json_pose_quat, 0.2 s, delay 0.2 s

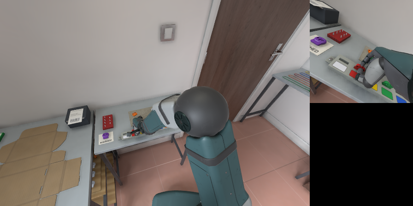R 446 359 18, -5 25 -97, 92 39 6, 0, tips 18 36 106, 19 53 108, 6 45 63. Base. Head 7 44. Camera 22 183 683, 71 9 -69, 12 -99 0
{"arm": {"position": [0.446, 0.359, 0.018], "rotation": [0.091, -0.547, -0.827, -0.093], "gripper": 0.000, "thumb": [0.018, 0.036, 0.106], "index": [0.019, 0.053, 0.108], "middle": [0.006, 0.045, 0.063]}, "base": [0.000, 0.000, 0.000], "head": [0.124, 0.767]}

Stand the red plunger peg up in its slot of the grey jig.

{"arm": {"position": [0.447, 0.372, 0.041], "rotation": [0.073, -0.518, -0.849, -0.078], "gripper": 0.006, "thumb": [0.018, 0.032, 0.107], "index": [0.018, 0.061, 0.108], "middle": [0.006, 0.044, 0.067]}}
